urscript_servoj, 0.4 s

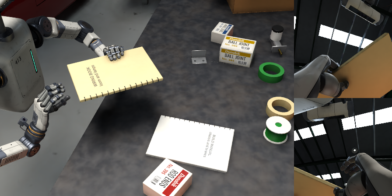R joints 48 72 -106 132 -127 -82 158, 289 -87 259, 61 75 24, -15 -19 97, 46, tips 15 16 124, 21 77 125, 4 77 125, -12 78 122, -28 80 109. L joints 20 58 -48 102 36 74 19, 389 126 254, 49 -82 31, 28 -19 -94, 6, tips 15 -38 123, 17 -59 125, 4 -58 125, -12 -58 121, -28 -60 109. Torso joints 617. Camera 859 -894 1066, -24 71 -67, 96 29 -3
servoj([0.8374, 1.2587, -1.8440, 2.3075, -2.2106, -1.4270, 2.7605]) # right
rq_move(133) # right
set_thumb([0.015, 0.016, 0.124]) # right
set_index([0.021, 0.077, 0.125]) # right
set_middle([0.004, 0.077, 0.125]) # right
set_ring([-0.012, 0.078, 0.122]) # right
set_little([-0.028, 0.080, 0.109]) # right
servoj([0.3425, 1.0162, -0.8390, 1.7889, 0.6198, 1.2955, 0.3237]) # left
rq_move(240) # left
set_thumb([0.015, -0.038, 0.123]) # left
set_index([0.017, -0.059, 0.125]) # left
set_middle([0.004, -0.058, 0.125]) # left
set_ring([-0.012, -0.058, 0.121]) # left
set_little([-0.028, -0.060, 0.109]) # left
set_torso([0.617])

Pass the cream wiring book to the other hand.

servoj([0.9357, 1.0399, -1.8232, 2.1835, -2.0823, -1.3527, 2.7266]) # right
servoj([0.3449, 1.0039, -0.8373, 1.7838, 0.6210, 1.3063, 0.3211]) # left
rq_move(255) # left
set_thumb([0.019, -0.074, 0.104]) # left
set_index([0.020, -0.036, 0.115]) # left
set_middle([0.004, -0.049, 0.119]) # left
set_ring([-0.012, -0.056, 0.119]) # left
set_little([-0.027, -0.059, 0.108]) # left
set_torso([0.616])
